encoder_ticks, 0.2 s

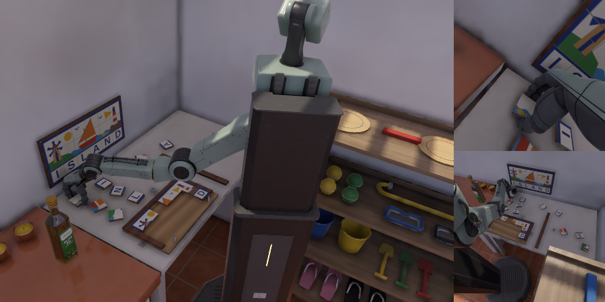R joints -84 43 45 -20 -56 34, 194 754 19, 0 0 -100, 55 84 0, 55, tips 19 18 149, 31 92 150, 8 92 150, -13 48 80. Torso joints 635. Base. Camera -949 225 1145, 81 -6 -59, -1 -100 8
1088,2535,2563,1825,1411,2434,55,19,18,149,31,92,150,8,92,150,-13,48,80,635,0,0,2048

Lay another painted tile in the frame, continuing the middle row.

1088,2535,2561,1826,1413,2434,38,19,22,149,31,88,150,8,88,150,-13,48,80,635,0,0,2048
